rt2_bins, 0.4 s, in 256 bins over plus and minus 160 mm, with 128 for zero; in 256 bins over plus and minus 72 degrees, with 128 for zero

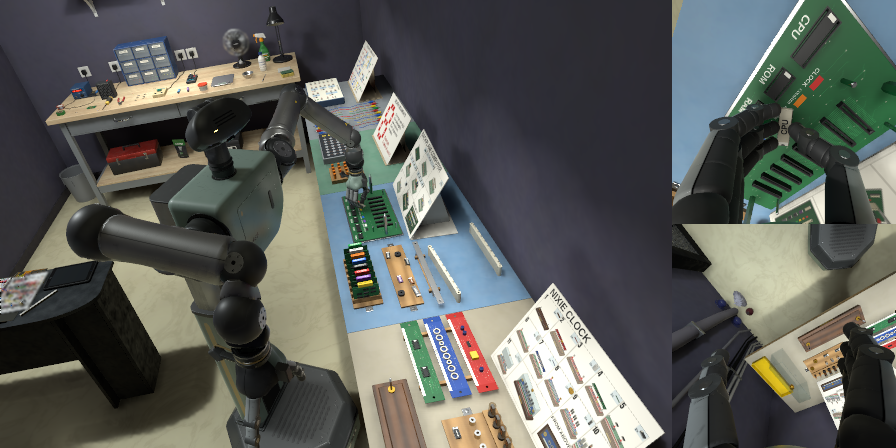R 429 -523 452, 0 0 -100, 0 100 0, 126, tips 0 -75 145, 23 74 147, 0 74 147, -23 74 147. L 170 666 49, 0 -2 -100, 47 88 -1, 9, tips 0 14 143, 23 -12 146, 0 -13 146, -23 -13 146. Base. Camera 789 -895 1188, -35 73 -59, 93 34 -13

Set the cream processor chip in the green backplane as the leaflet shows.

0 128 128 128 128 128 128 0 128 128 128 128 128 128 128 128 128 128 128 128 116 140 131 128 128 185 255 128 128 128 128 128 128 128 128 128 128 128 128 128 128 128
